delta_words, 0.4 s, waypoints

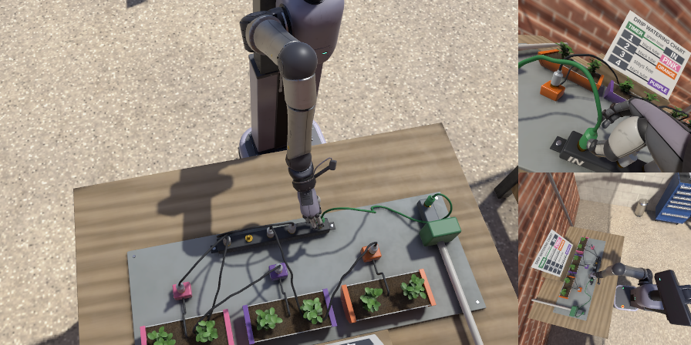R 169 1337 515, 33 94 -10, -4 -9 -99, 28, tips 13 19 104, 20 60 105, 6 59 105, -9 34 56. Base. Camera 2263, 0 90 44, 100 0 0

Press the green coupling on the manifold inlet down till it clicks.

R right 6 down 3 away 1 tipaway 0 close 2t500502500i500500500m500499500r500500499
